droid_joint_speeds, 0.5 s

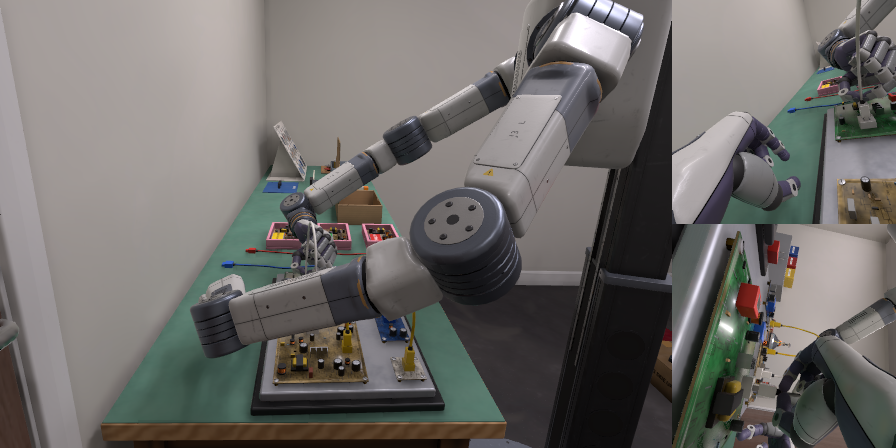R joints 57 -5 -98 27 -21 80 -4, 483 163 84, 5 90 -43, -97 15 20, 0, tips 15 35 107, 19 49 108, 7 44 67, -10 42 59, -21 41 53. L joints 24 45 -38 58 137 -56 -83, 546 288 49, 7 -60 -80, -67 56 -48, 11, tips 15 -28 124, 15 -65 125, 7 -43 74, -10 -40 66, -21 -39 60. Torso joints 791. Base. Camera 189 899 442, 29 -91 -30, -95 -31 3

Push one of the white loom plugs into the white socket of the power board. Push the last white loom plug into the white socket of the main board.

[0.00, 0.01, 0.00, 0.02, 0.00, -0.01, 0.00, 1.00, 0.002, 0.004, -0.002, 0.001, -0.004, -0.005, 0.000, 0.000, -0.006, 0.001, 0.002, -0.004, -0.001, 0.002, -0.004, 0.00, 0.00, 0.00, 0.01, 0.00, 0.00, 0.00, 0.88, 0.000, 0.000, 0.000, 0.000, 0.000, 0.000, 0.000, 0.000, 0.000, 0.000, 0.000, 0.000, 0.000, 0.000, 0.000, 0.000, 0.000, 0.000, 0.000]
